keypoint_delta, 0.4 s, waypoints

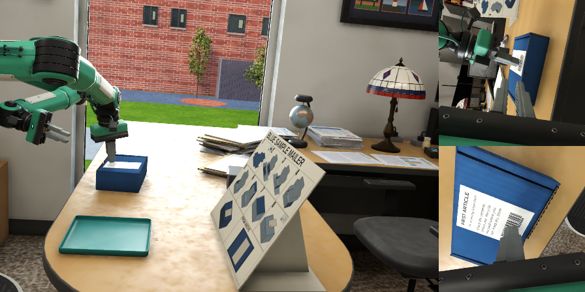R -319 418 1512, 8 98 17, -84 16 -52, 0. L -481 366 1537, 95 25 -17, -25 97 0, 12. Base. Camera 502, 2 22 97, 100 -9 0

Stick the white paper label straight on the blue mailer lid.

R497516500499500500499500500 L501500500499501500499501500
